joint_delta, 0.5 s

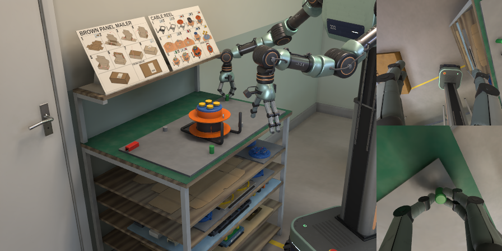R joints 6 48 50 52 -70 150, 366 -646 43, 0 0 -100, -100 0 0, 12, tips 0 -15 145, 12 14 146, -12 15 146. L joints 53 0 54 0 -107 90, 657 236 269, 0 0 -100, 0 -100 0, 126, tips 0 75 145, 12 -74 147, -12 -74 147. Torso joints 903. Base. Camera 1386 1413 853, -32 -86 -40, -93 37 -4

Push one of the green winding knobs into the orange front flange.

R462521555524490532488t500525487i500480491m500481492 L499500503500499500500 B500500500
